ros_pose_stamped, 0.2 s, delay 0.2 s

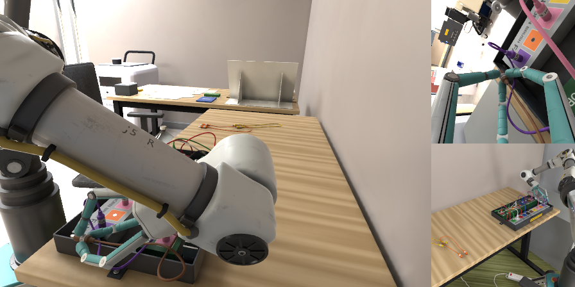R 160 -497 49, -64 56 -53, 40 -35 -85, 11, tips 0 -12 199, 11 4 199, -11 5 199. Base. Camera 187 -887 346, 44 82 -36, 89 -46 2
pose: {position: {x: 0.1596, y: -0.4965, z: 0.0488}, orientation: {x: -0.797, y: -0.360, z: 0.199, w: 0.442}}
gripper: {position: 0.0113}
thumb: {thumb_x: 0.0000, thumb_y: -0.0122, thumb_z: 0.1987}
index: {index_x: 0.0110, index_y: 0.0043, index_z: 0.1986}
middle: {middle_x: -0.0111, middle_y: 0.0048, middle_z: 0.1989}
base: {forward: 0.0000, left: 0.0000, turn_left: 0.000}

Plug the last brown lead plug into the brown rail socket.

pose: {position: {x: 0.1591, y: -0.4956, z: 0.0469}, orientation: {x: -0.797, y: -0.360, z: 0.199, w: 0.442}}
gripper: {position: 0.0000}
thumb: {thumb_x: 0.0000, thumb_y: -0.0087, thumb_z: 0.1978}
index: {index_x: 0.0049, index_y: 0.0031, index_z: 0.1974}
middle: {middle_x: -0.0047, middle_y: 0.0027, middle_z: 0.1972}
base: {forward: 0.0001, left: 0.0001, turn_left: 0.000}
